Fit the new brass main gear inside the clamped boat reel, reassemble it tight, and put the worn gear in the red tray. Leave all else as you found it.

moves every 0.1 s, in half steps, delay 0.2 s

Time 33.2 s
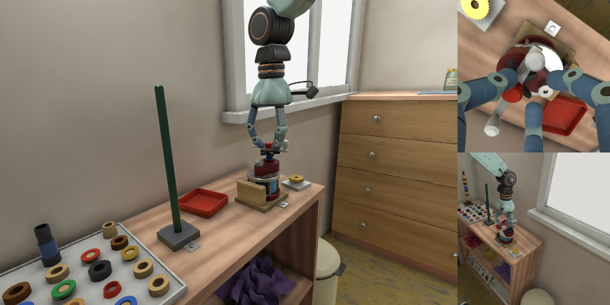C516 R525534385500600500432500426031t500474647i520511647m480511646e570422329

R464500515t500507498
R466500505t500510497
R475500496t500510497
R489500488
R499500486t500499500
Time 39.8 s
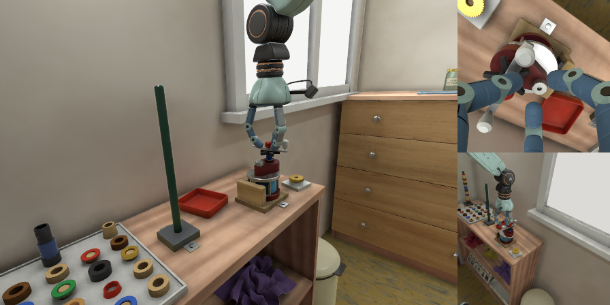C516 R524534383500600501432500426029t500477647i520511647m480511646e570422328

R488500517t500503499
R479500518
R469500518t500505499
R462500516t500508498
R466502505t500510497
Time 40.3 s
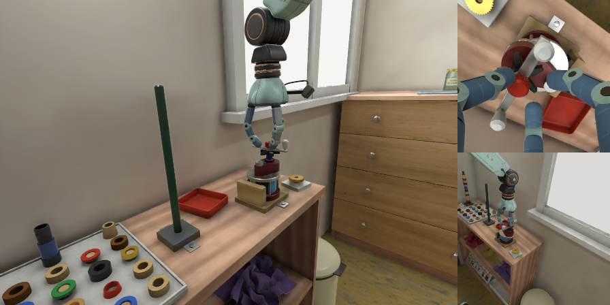C516 R523534388500600500432500427034t500470648i520511647m480511646e569424330

R475500496t500510497
R489500488t500506498
R499500486t500499500
R512500483t500497501
R523500481
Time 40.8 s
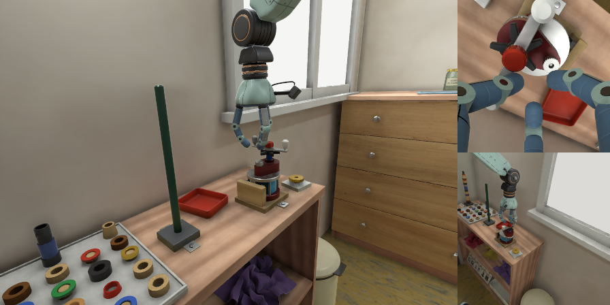C516 R516534388500600500432500426027t500481645i520511647m480511646e566426332

R533500481t500496501
R539498486t500493503
R535500494t500490504
R525502504t500488504
R511502512t500492502
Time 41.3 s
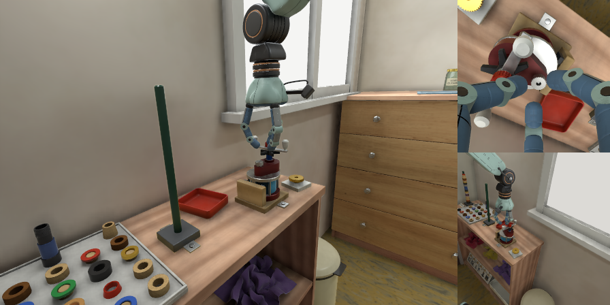C516 R523533383500600501432500426026t500483645i520511647m480511646e569422328

R499500516t500500499
R488500517t500503499
R477500519t500504499
R469500518
R462502513t500507498
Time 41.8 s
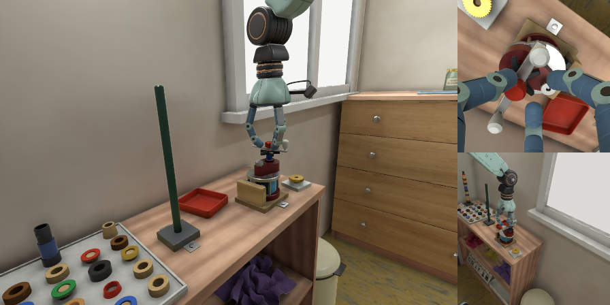C516 R524534386500600500432500427033t500473647i520511647m480511646e570423330

R465502503t500509498
R476500498t500509498
R488500497
Rt500499500
hold
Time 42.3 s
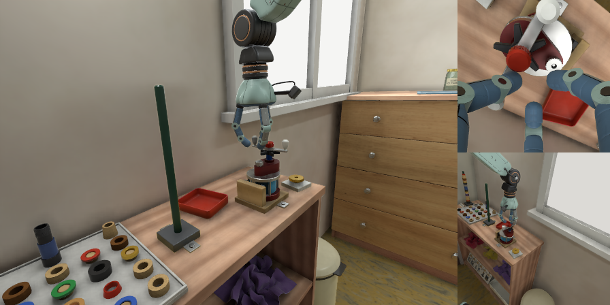C516 R516534389500600500432500426028t500480646i520511647m480511646e566426333

hold
R502500493t500499500
R505500486t500499500
R514500482
R523500481
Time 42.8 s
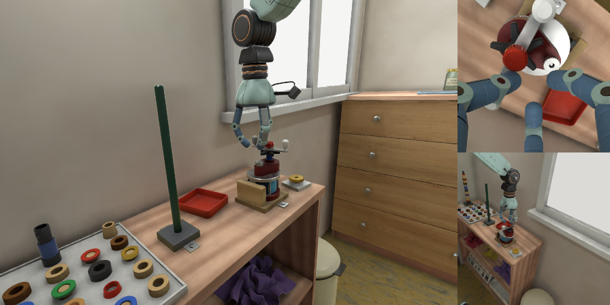C516 R516534388500600500432500426029t500478646i520511647m480511646e566426332

R533500481
R538500487t500493503
R535500497t500491504
R525500504t500489504
R510502510t500493502
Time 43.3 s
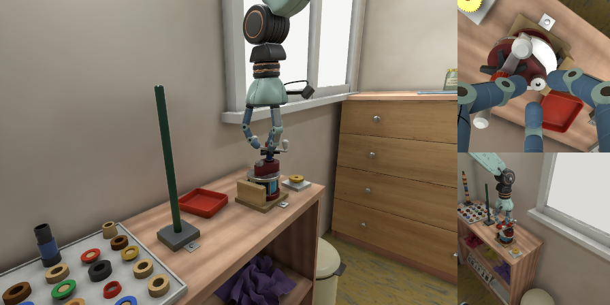C516 R523534383500600501432500426027t500482645i520511647m480511646e569422328

R498500514t500500499
R487500520t500503499
R477500519
R470500517t500504499
R464502512t500507498
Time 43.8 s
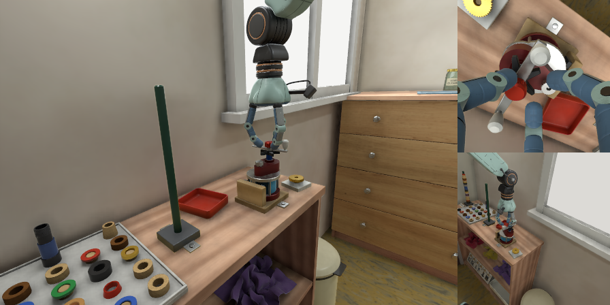C516 R524534387500600500432500426033t500473648i520511647m480511646e570423330

R468502504t500509498
R476500495t500509498
R490500490
R499500486t500499500
R512500483
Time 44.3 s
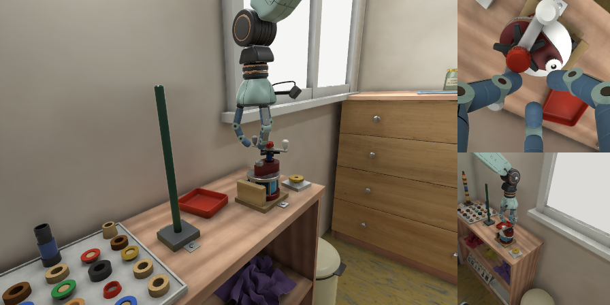C516 R516534388500600500432500426028t500480646i520511647m480511646e566426332

R523500481
R533500481t500496501
R536500488t500493503
R532500496t500490504
R525500504t500489504
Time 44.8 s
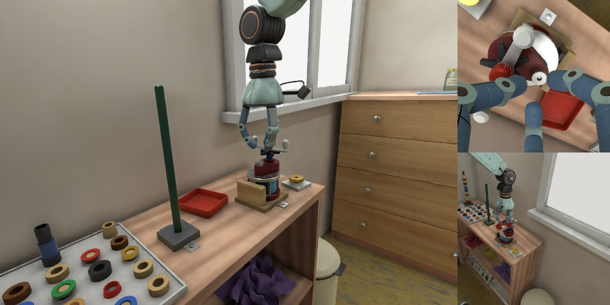C516 R521534383500600501432500426025t500485644i520511647m480511646e568423329

R513502510t500493502
R499500516t500500499
R486500518t500503499
R477500519
R469500518t500504499
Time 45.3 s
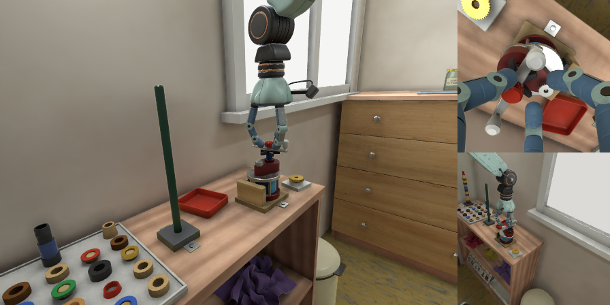C516 R524534386500600500432500426032t500474647i520511647m480511646e570422329

R464502512t500507498
R468502504t500509498
R476500495t500509498
R490500490
R500500487t500499500
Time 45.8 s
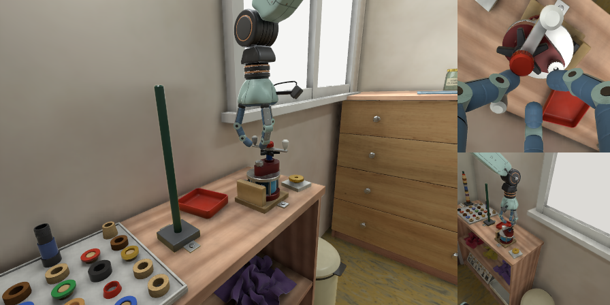C516 R517534389500600500432500426029t500478647i520511647m480511646e566426332

R512500483
R522500479t500497500
R533500481t500496501
R538500487t500492503
R532500496t500490504
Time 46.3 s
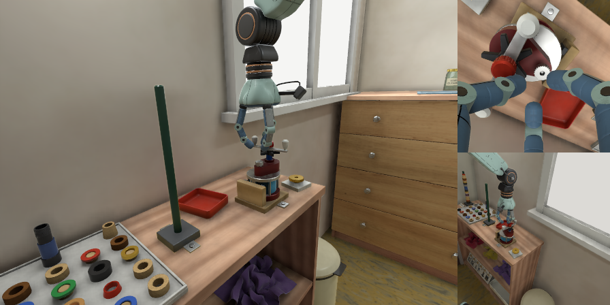C516 R519534384500600501432500426025t500484644i520511647m480511646e567424330

R524500505t500489504
R512502509t500493502
R501500514t500501500
R487500520t500503499
R477500519t500504499
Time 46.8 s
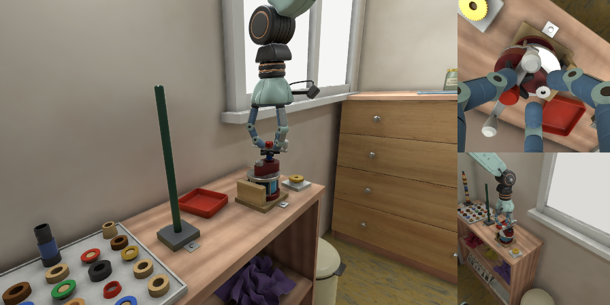C516 R525534384500600500432500426032t500473648i520511647m480511646e571422328

R468500517
R462500513t500507498
R468502504t500509497
R478500497t500509497
R488500497t500503499
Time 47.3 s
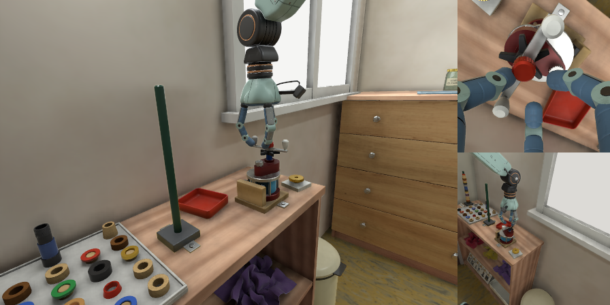C516 R518534389500600501432500426031t500475647i520511647m480511646e567425332

Rt500499501
Rt500497501
hold
R502500499
R502500493
R505500486
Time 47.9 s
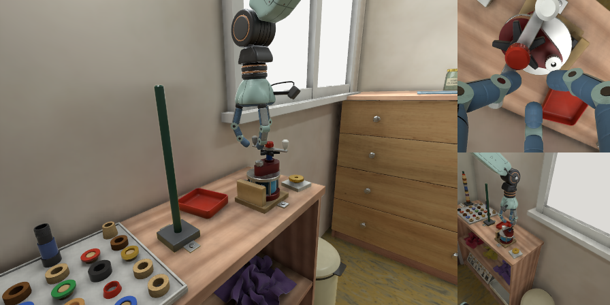C516 R516534389500600500432500426029t500478646i520511647m480511646e566427333

R514500482
R523500481
R533500481
R538500487t500493503
R532502496t500491504
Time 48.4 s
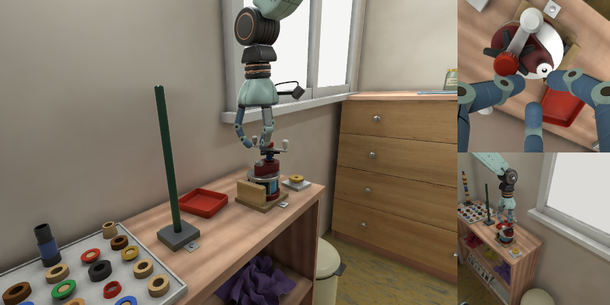C516 R518534385500600501433500426026t500483644i520511647m480511646e567424330

R524502505t500489504
R512500509t500493502
R501500514t500499500
R487500520t500503499
R477500519
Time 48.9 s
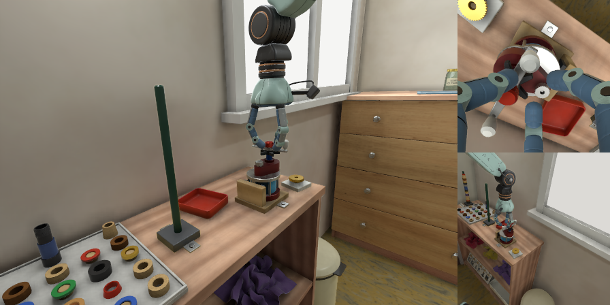C516 R525534384500600500432500426032t500474648i520511647m480511646e571422328

R470500517t500504499
R464500512t500507498
R465502503t500509497
R475502496t500509497
R490500490
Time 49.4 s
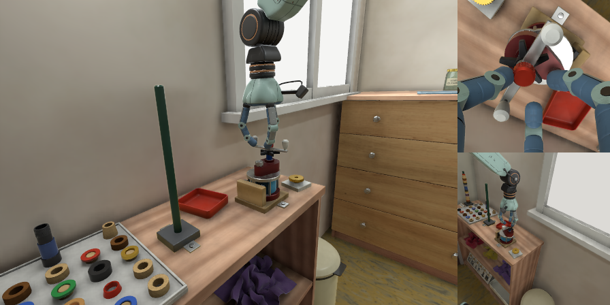C516 R519534389500600501432500426033t500472648i520511647m480511646e567425332

R502498486t500499500
R514500482t500497501
R523500481
R533500481
R536500488t500493503
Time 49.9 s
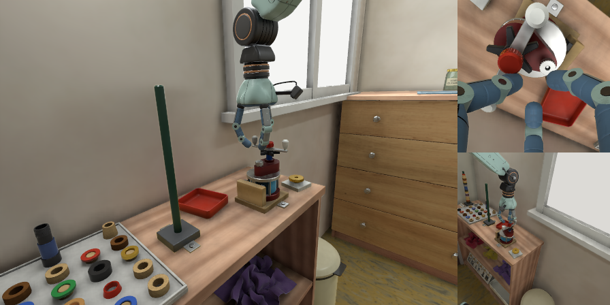C516 R517534386500600501432500426027t500481645i520511647m480511646e567425331

R532500496t500490504
R525500504t500489504
R512502509t500492502
R499500516t500499500
R487500520t500503499
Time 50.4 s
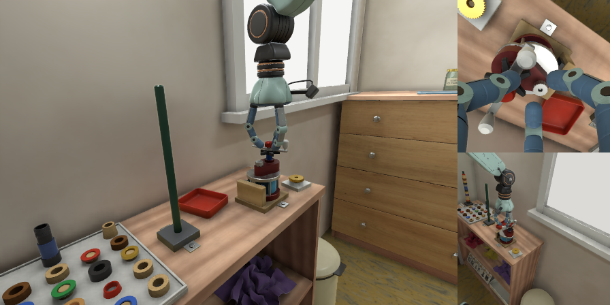C516 R525534383500600500432500426031t500476647i520511647m480511646e571422328

R477502519
R470500517t500504499
R464500512t500507498
R467502502t500509497
R475502496t500509497
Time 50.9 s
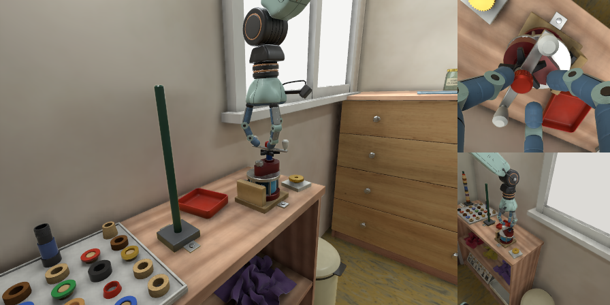C516 R521533388500600501432500427034t500471648i520511647m480511646e568424331

R490500490
R500498487t500499501
R512498483
R523500481t500497501
R533502481
